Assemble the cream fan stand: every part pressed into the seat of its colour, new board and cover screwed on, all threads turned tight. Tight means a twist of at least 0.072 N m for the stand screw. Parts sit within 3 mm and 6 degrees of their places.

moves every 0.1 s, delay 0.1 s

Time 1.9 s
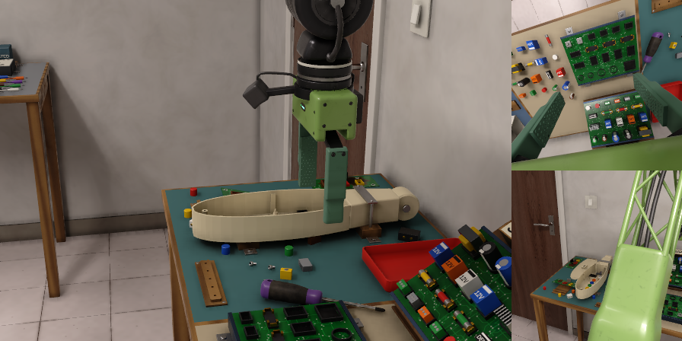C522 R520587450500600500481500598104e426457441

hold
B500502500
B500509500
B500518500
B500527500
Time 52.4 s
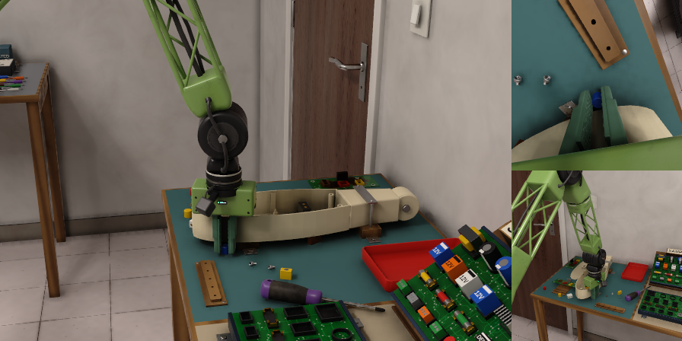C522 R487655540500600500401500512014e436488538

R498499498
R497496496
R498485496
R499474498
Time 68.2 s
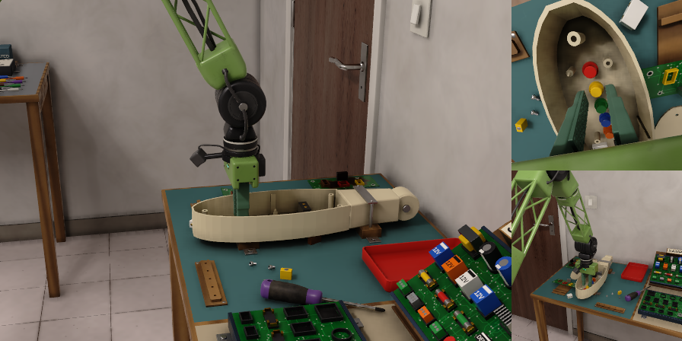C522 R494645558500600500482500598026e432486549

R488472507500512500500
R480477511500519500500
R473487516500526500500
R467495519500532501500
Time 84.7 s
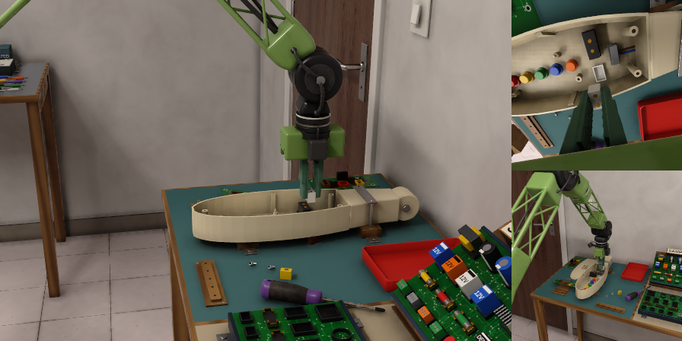C522 R527635556499600500598501519013e442495547

R501528502
R500520501
R500509500
hold
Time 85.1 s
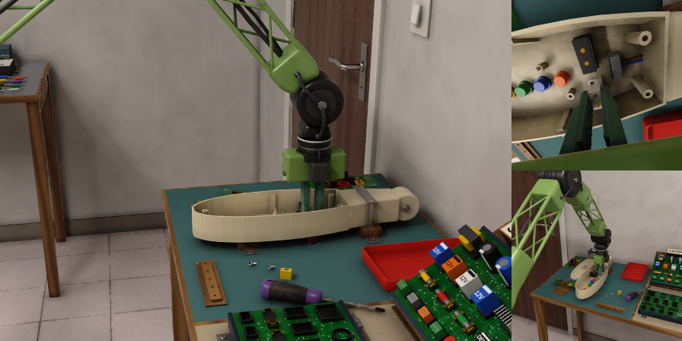C522 R528646557499600500598501519013e447501548

hold
hold
R500505500501500500500
R501510501
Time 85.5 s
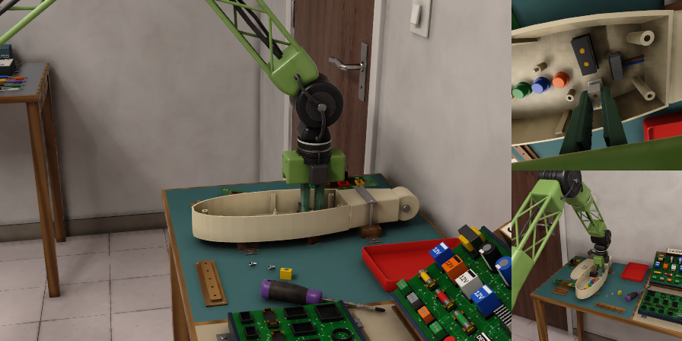C522 R528647557500600500598500519013e447502548

R501512501501500500500
R500510500
R500509500
hold
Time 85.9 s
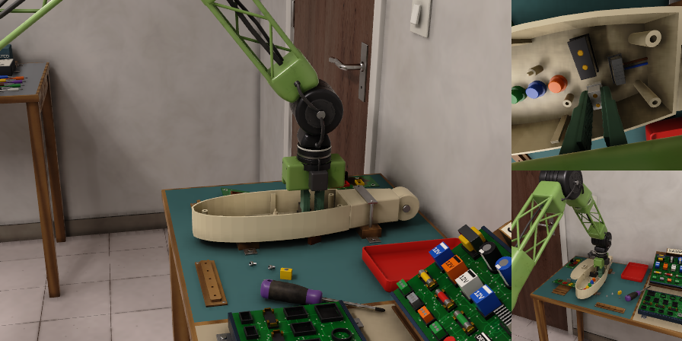C522 R528649557500600501598500519013e448503548

R500509500
hold
hold
R500511500
R500513500
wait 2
R500515500
R500517500
R500517500
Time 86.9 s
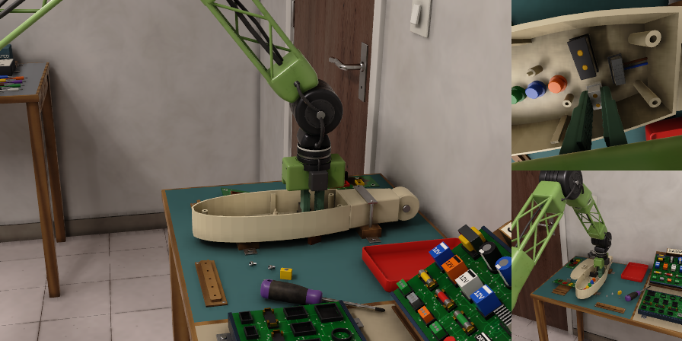C522 R528650557500600501598500519013e449504548

hold
hold
R500509500
R500502500501500501511
R500501500
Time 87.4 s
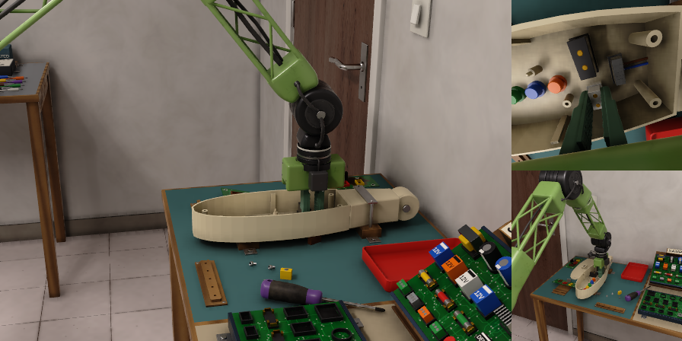C522 R528650557500600501598500519013e448503548

R500500500
hold
hold
hold
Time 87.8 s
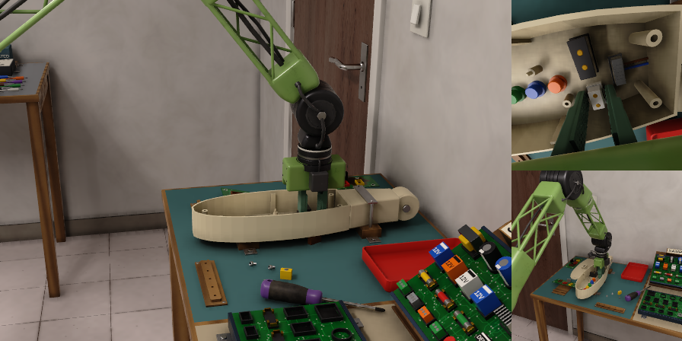C522 R528650557499600501598500519024e448504548

R500499500
R500494500
R500487500
R499483502
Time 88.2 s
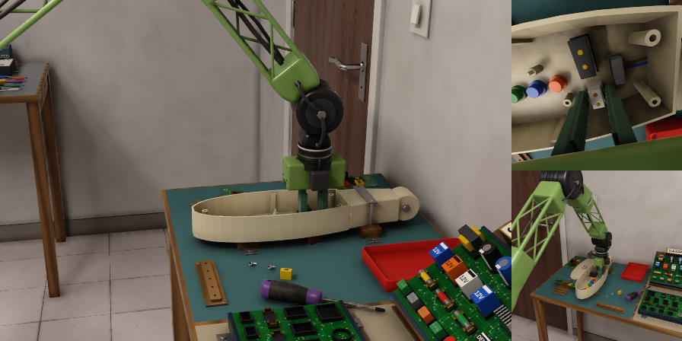C522 R528649557499600502598500519024e448503548

R496483506499500501500
R488484516499500503500
R480485526499500504496
R476486531499501505500
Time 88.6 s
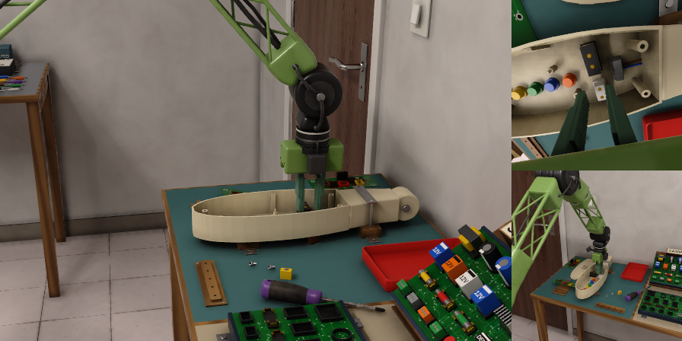C522 R525640562497600501598503519024e443497552

R476488531498501506500
R477492530498500505500
R478498529499500505500
R481504525499501505500
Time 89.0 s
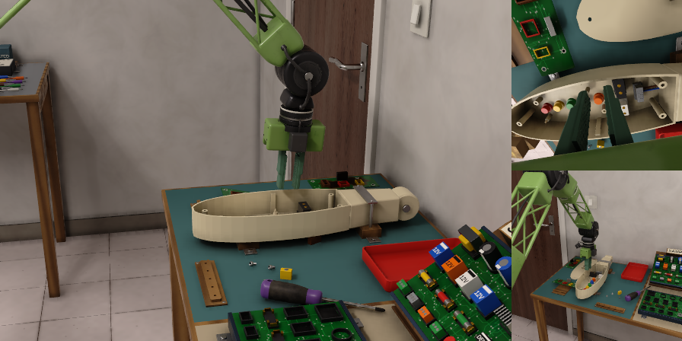C522 R516636574490600498598510518020e439494559

R483510523499501504500
R479517527499500505500
R475522532499500506500
R479522529499501505500
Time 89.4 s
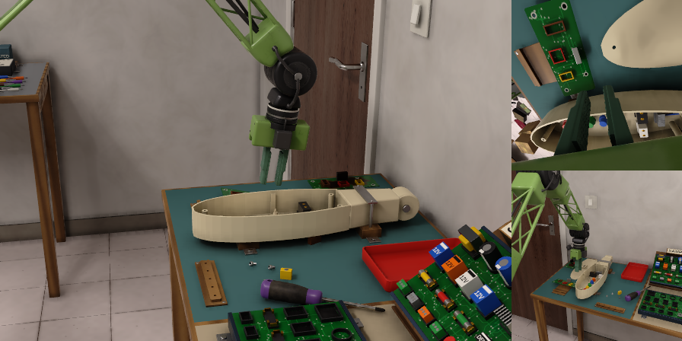C522 R505641588482598497597518517020e439497570

R485514520500501503500
R492507510500500502500
hold
hold
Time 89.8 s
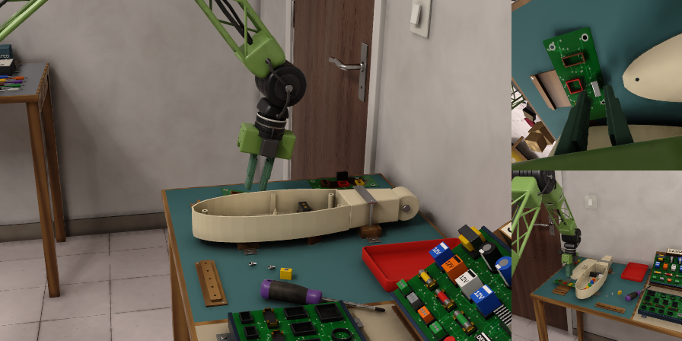C522 R500647595478597496596522516020e440499574

R500500500
R500502500
R498507500
R497513499500500501500
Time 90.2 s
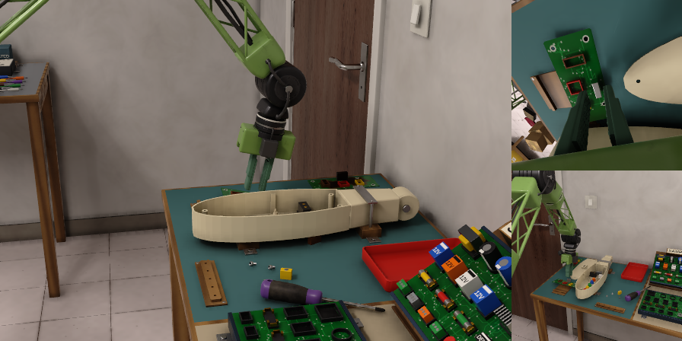C522 R500647595478597496596523516020e440500574

R496516499
R497515499500501500479
R498509500
R499503500500500500500
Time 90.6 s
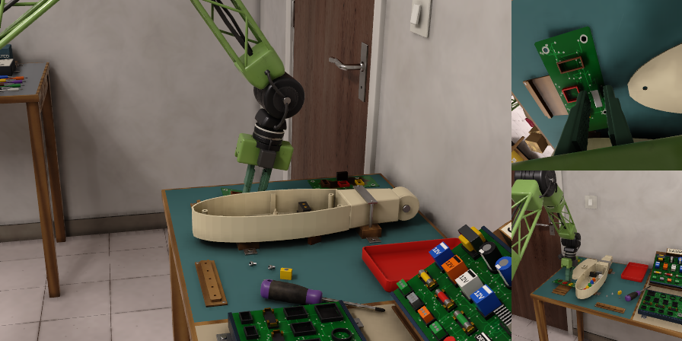C522 R498653595477597496596523515020e442503575

R500500500
hold
hold
R500497500
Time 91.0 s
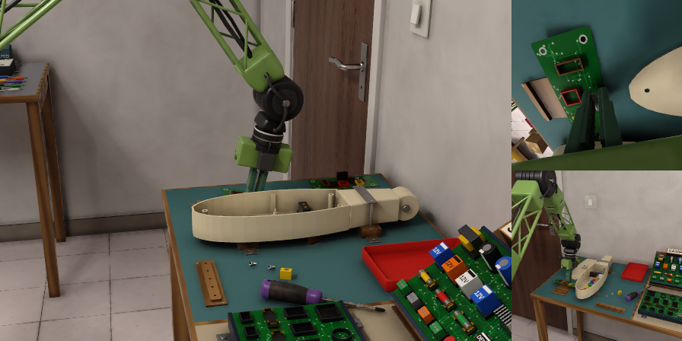C522 R498654595477597496596523515007e443503575

R500487500
R500474500
R500460500
R500453500
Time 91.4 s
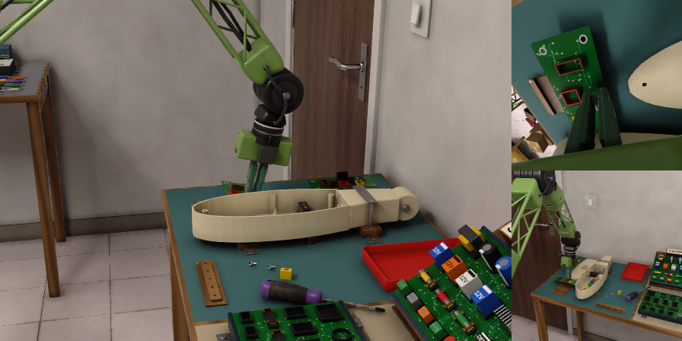C522 R498648595477597496596523515007e440500574

R499459499500499501500
R500471498500497500500
R501485494501491499500
R501493488502483499500
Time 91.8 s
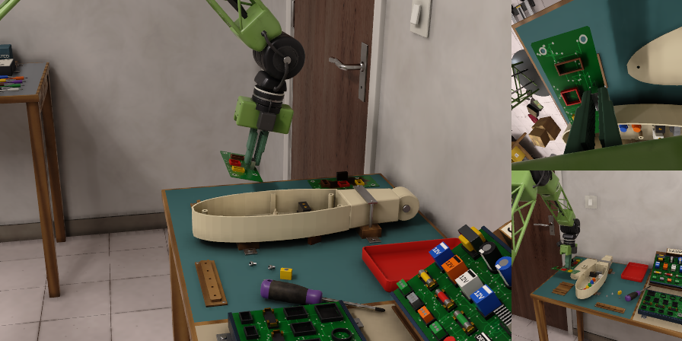C522 R498631595477597496596523517007e432490572

R502499481504474498500
R502499476505466497500
R502498473505463496500
R504500474505462496500
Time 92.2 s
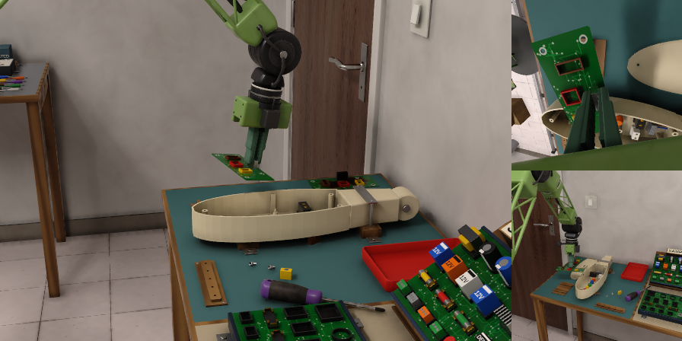C522 R499629587483598494583518553007e430487568

R503501475505463497500
R502501476504464497500
R502501477504465496500
R502501478505466497500
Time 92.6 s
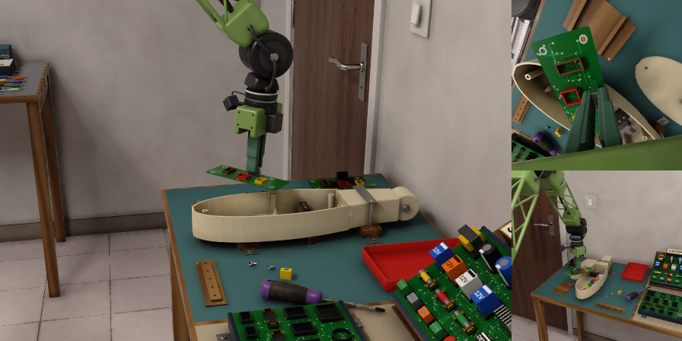C522 R500630574493600494536508593007e427482559

R503503479505468497500
R502505481504470497500
R501510486503477498500
R501519492501487499500
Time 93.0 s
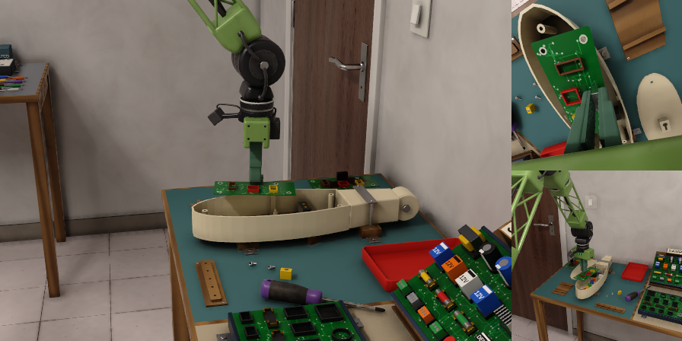C522 R501631566499600499494501600007e426481554

R501526496500494499500
R500525499
R500517500
R500508500
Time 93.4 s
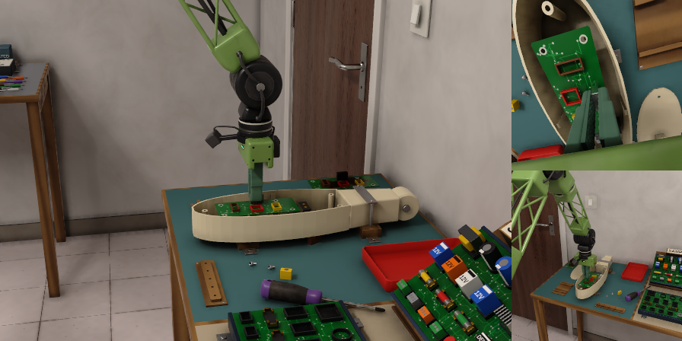C522 R501640564500600500481500598007e431485553

hold
hold
hold
R500503500501499500500
R500507500
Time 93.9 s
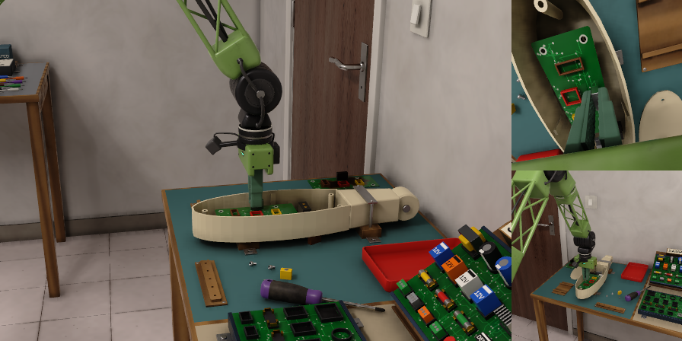C522 R501642564500600500481500598007e433487553

R500509500
R500507501
R500503500
hold
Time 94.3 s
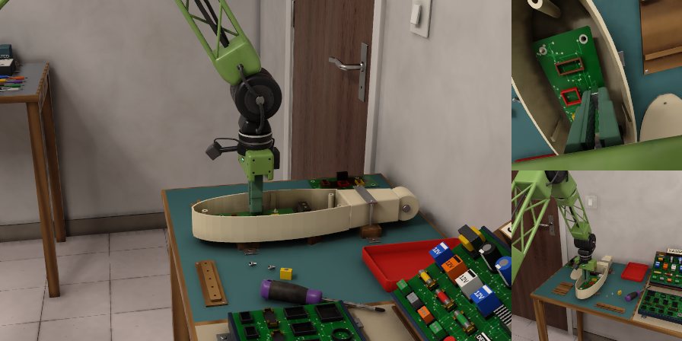C522 R501645564500600501480500598007e434488553

hold
R500502500500500500510
R500501500500500500509
hold
R500497500
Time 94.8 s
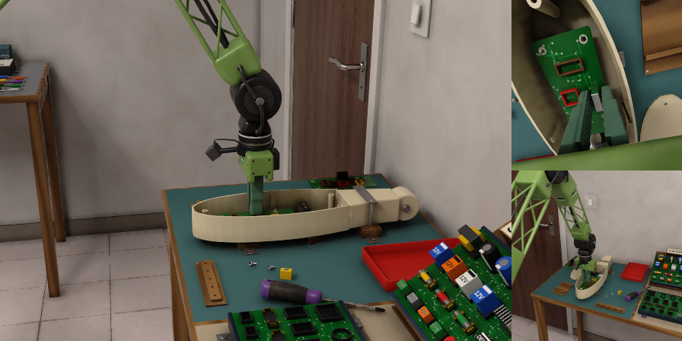C522 R501646564500600500480500598016e434488553

R500491500
R500485500
R500483499
R502486495500501501507
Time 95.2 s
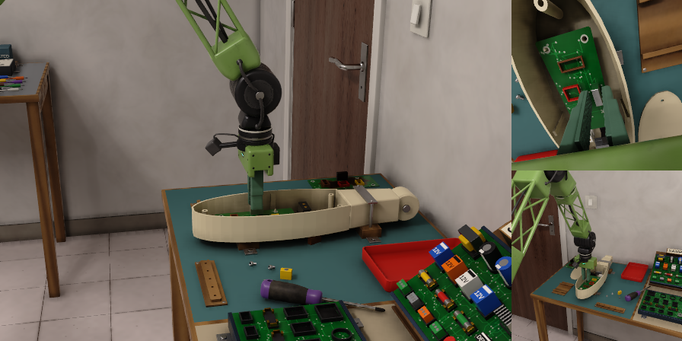C522 R501642564500600501480500598016e432486553

R505488483500505501500
R509490469500508500500
R513493458500510500500
R515498452500512500500
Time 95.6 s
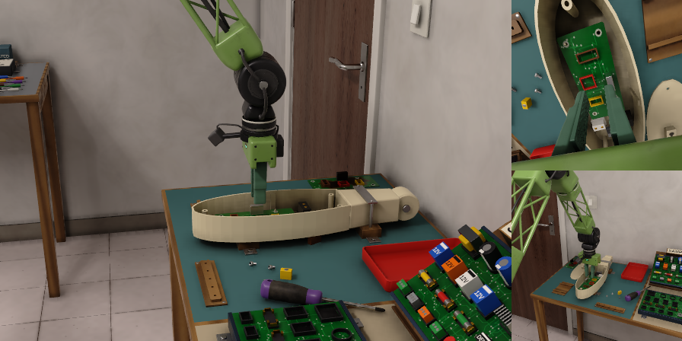C522 R503636557500600501487499599023e430484548

R515506448500513500500
R515514447499513500500
R515523450499512500500
R513529456500511500500
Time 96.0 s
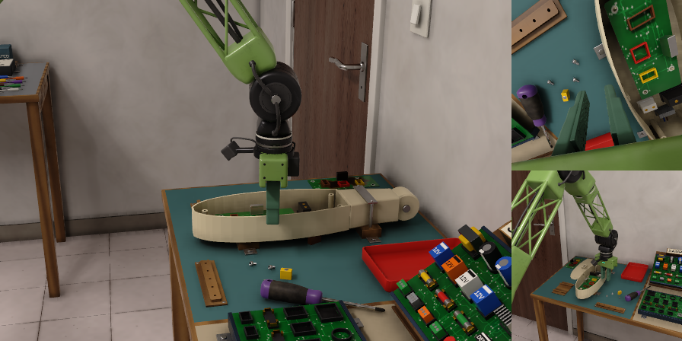C522 R510640532499600500508500600023e437490531

R510525467500508499500
R506517479499505500500
R502507490499503500500
R501503497
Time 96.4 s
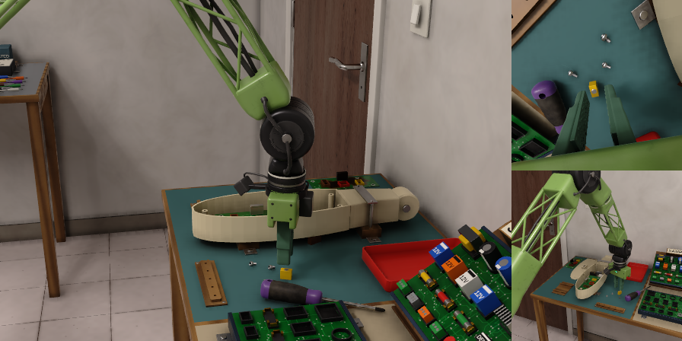C522 R514649519499600500519500598023e442495524

hold
hold
R501506501
R501512501
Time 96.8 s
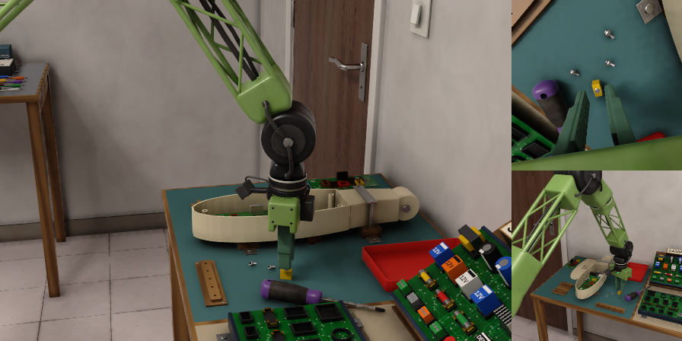C522 R514649519500600500520500598023e442496524

R501514501
R499511500500500500476
R499507500
hold
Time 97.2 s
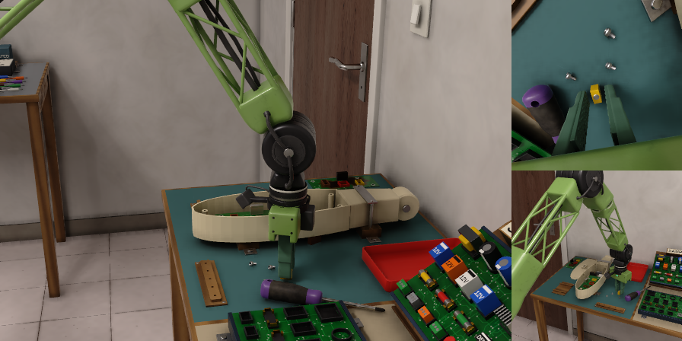C522 R514654519500600500520500598023e445499524

hold
hold
hold
R500498501
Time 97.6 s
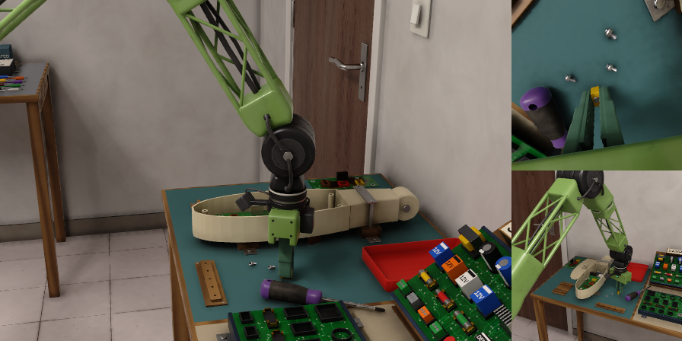C522 R514655519500600500520500598009e445499524

R500491504500503500500
R499482510500509500500
R498475523500520500500
R497472534500529500500
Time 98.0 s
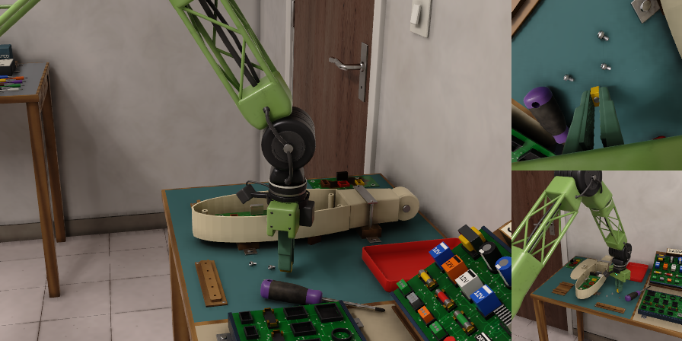C522 R514651521500600500526500597009e443496525

R497471539500533500500
R497472538500534500500
R497478532501528500500
R497487526501522500500
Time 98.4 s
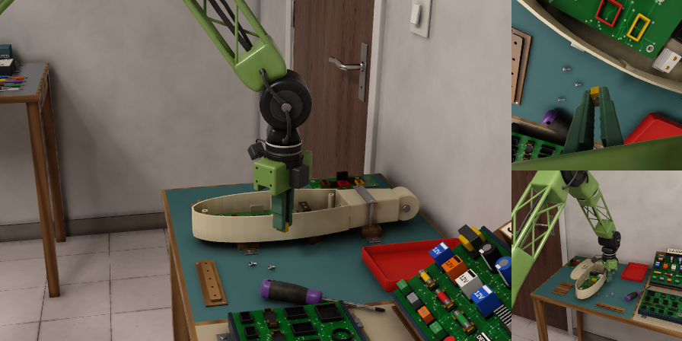C522 R513637539500600500571500570009e435487538

R498495525500522500500
R498500528500524500500
R498507528500524500500
R498513525500523500500
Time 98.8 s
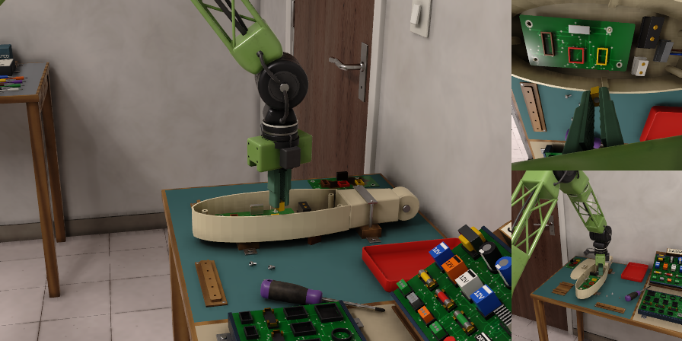C522 R512635550500600500591500541009e434487545

R499516519501517500500
R499514512500510500500
R499509506500505500500
hold
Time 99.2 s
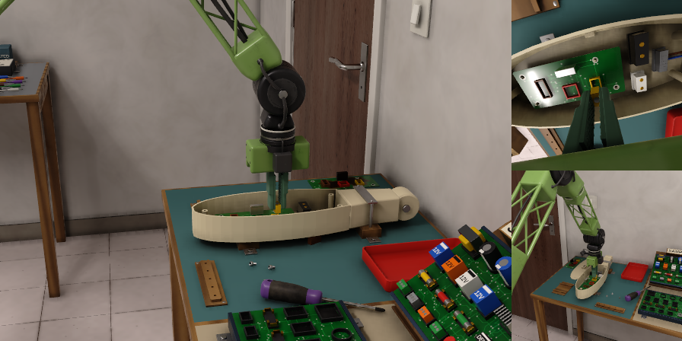C522 R511641557500600500598500521009e437490548

hold
hold
R500504500501500500500
R500507500502500501500
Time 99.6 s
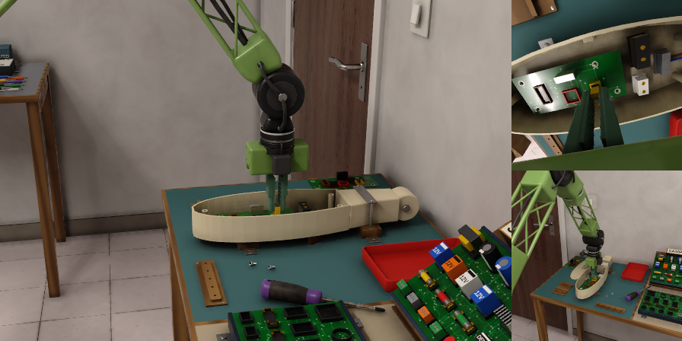C522 R511642558500600500598500519009e437491549

R500509500
R500508500
hold
hold
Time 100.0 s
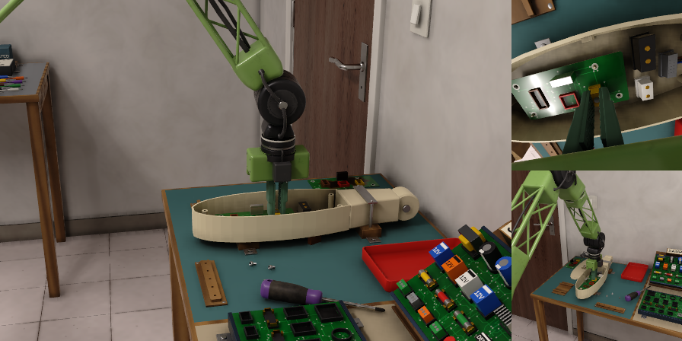C522 R511645558499600502598500519009e439492548

R500501500500500500511
R500500500
hold
R500498500
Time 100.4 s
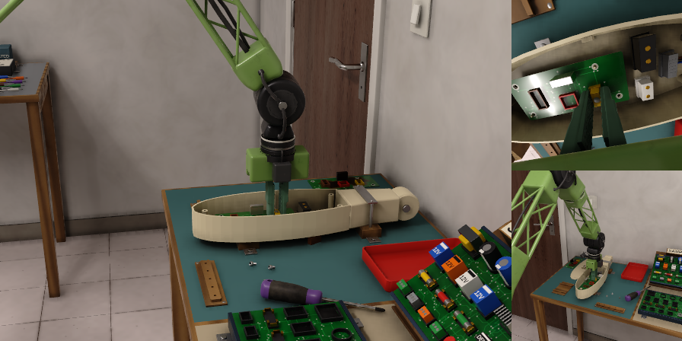C522 R511645558499600502598500519018e439492548

R500492500
R501485501
R503484504496500499500
R507488508492500498500
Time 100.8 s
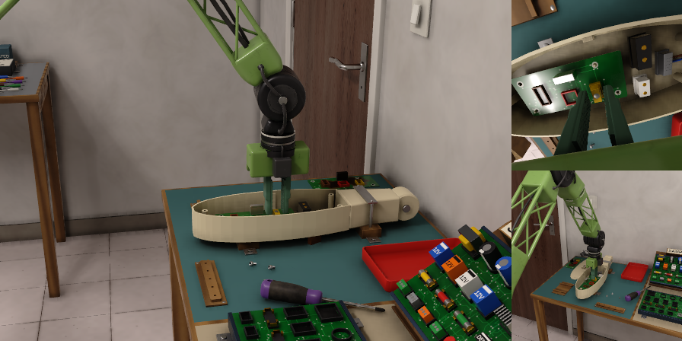C522 R511642558499600502598500519020e437490548

R511492514486500497500
R515494517481500496500
R517495521478500496500
R519494523475500495500
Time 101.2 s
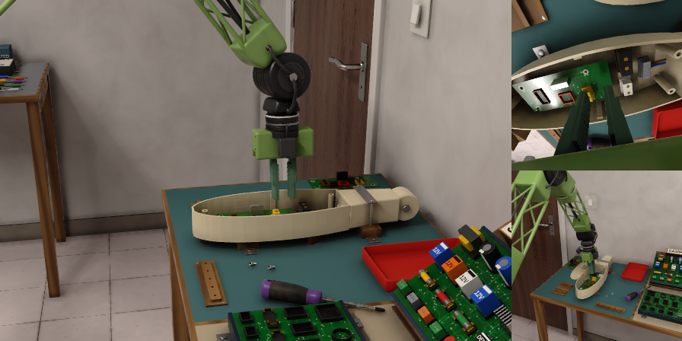C522 R516637563503598482598500519020e436491559

R522493527472500494500
R522497529471500494500
R520503526474500494500
R518511524476500494500
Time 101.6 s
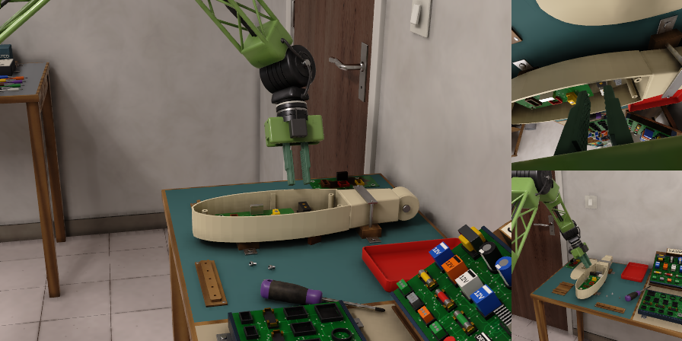C522 R526635576511581442598501519020e442506585

R518518525476499495500
R517523525477499495500
R511521517483500496500
R506516508490500498500
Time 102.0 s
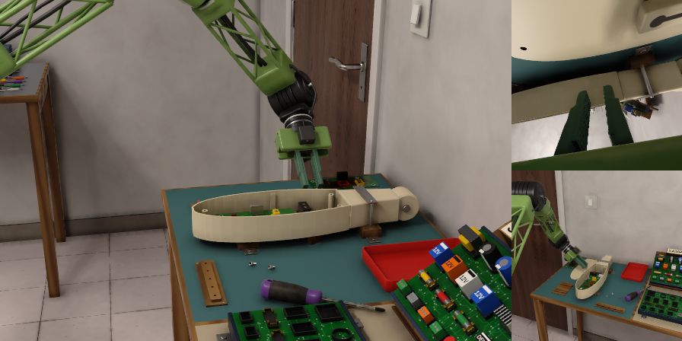C522 R533642585516559421598500519020e448524599

R503508503
R500503501
hold
hold
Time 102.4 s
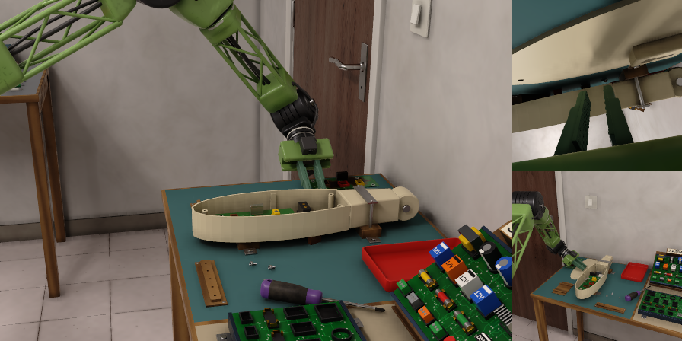C522 R534646588516552416598500519020e451532604

R503498502502494504500
R505496504506487508515
R508497506510479514500
R510501508512473518500
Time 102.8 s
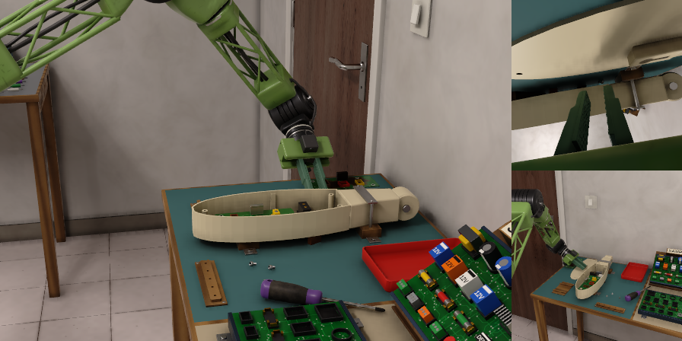C522 R536645589523558422594507533026e448525601

R509502510513472519500
R508502510512473518500
R507503509511475516500
R505502508511478515500
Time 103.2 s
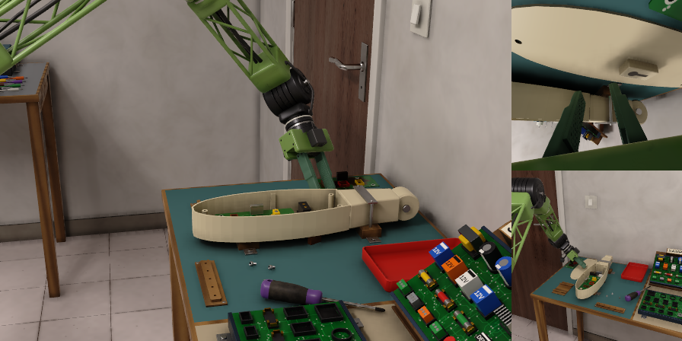C522 R540646593531578446568521570035e445515592

R504501508510480514500
R504502507509481513500
R503502507509482512500
R503501506508482512500
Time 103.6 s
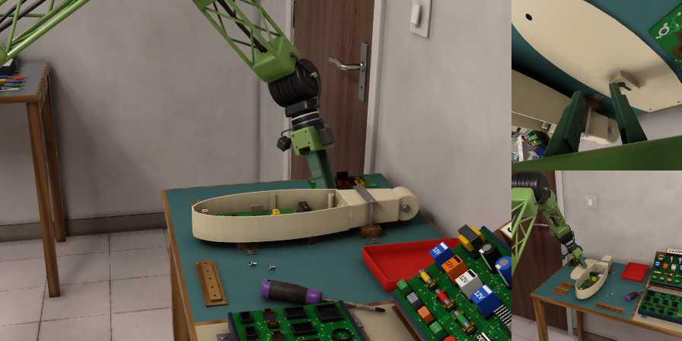C522 R541647596528589465543521588035e445511587

R502501506508482512500
R502502507508482512500
R502502506508482512500
R501502506508482512500
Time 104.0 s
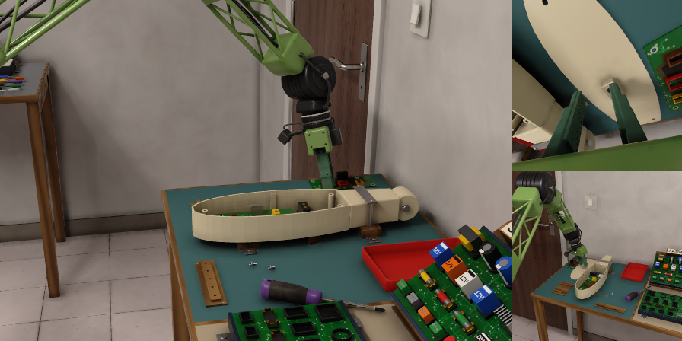C522 R542647599519597483514515598035e447511581

R501500505508483512500
R501499505507484511500
R500500505506487509500
R500501502504493505500
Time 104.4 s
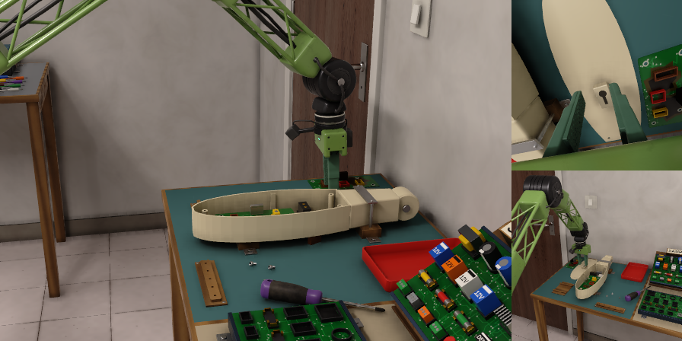C522 R543647601504600497487504599035e451515576

hold
R499500500
hold
hold
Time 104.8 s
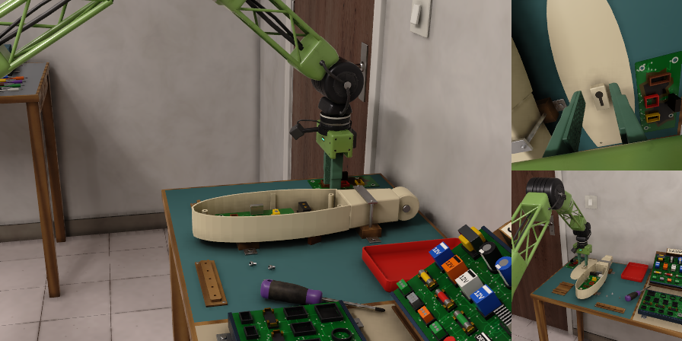C522 R543647602500600501481499598035e453517575

R500507500
R499515500
R499518500
R500515500499500500464
